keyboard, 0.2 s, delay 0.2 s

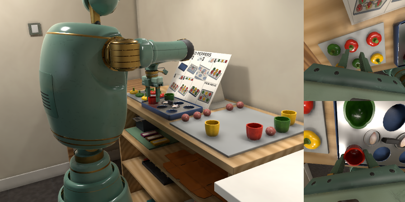R -15 395 1432, -1 100 0, 73 0 -69, 55. L -13 355 1674, -1 100 0, -7 0 -100, 31. Base. Camera 1244, -2 27 96, 100 6 0

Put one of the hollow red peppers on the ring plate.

R> e1 z15
